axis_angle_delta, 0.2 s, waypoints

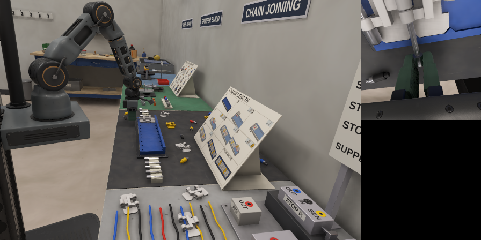R 430 87 41, 0 0 -100, -35 -94 0, 10. Base. Camera 7 -1018 456, 52 79 -33, 85 -52 8

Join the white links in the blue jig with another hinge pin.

position: 0.4 -0.1 0.0; rotation: 0.18 -0.69 -0.70 0.1; gripper: 0.0
base: 0.0 0.0 0.0
